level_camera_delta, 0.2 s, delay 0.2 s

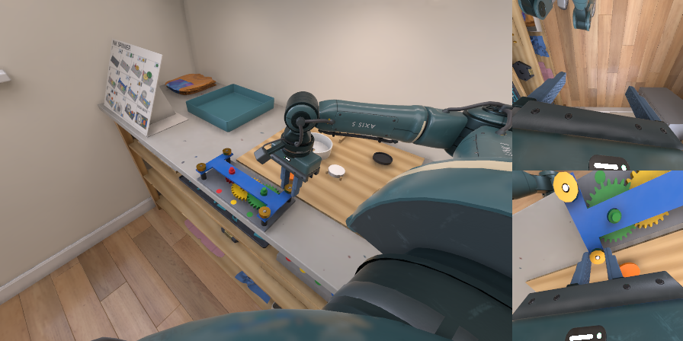R 87 396 378, 0 100 0, -64 0 77, 26. L -370 306 -31, 0 100 0, -81 0 -59, 110. Base. Head -36 42. Camera 456, 0 67 75, 100 0 0

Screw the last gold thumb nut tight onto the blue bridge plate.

R500500500500596500488 B500500500
